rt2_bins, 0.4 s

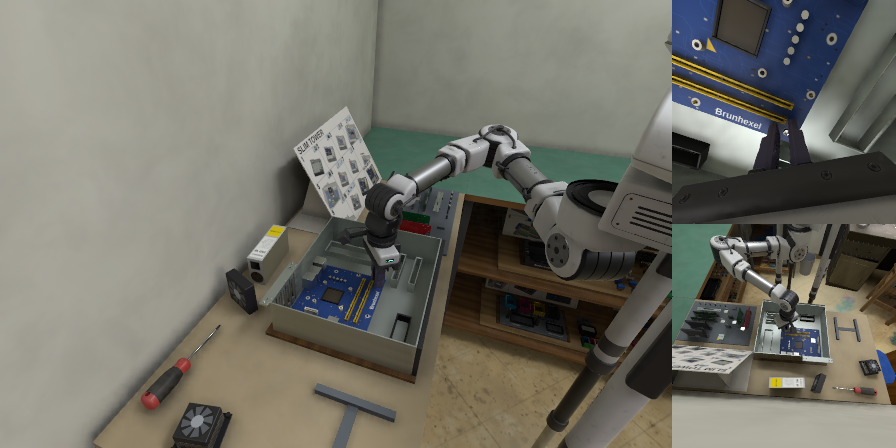R 596 121 16, 0 0 -100, 85 -53 0, 13. Base. Camera 228 666 623, 56 -61 -56, -73 -68 0

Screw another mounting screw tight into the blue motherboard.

0 130 114 128 128 128 128 228 128 128 128
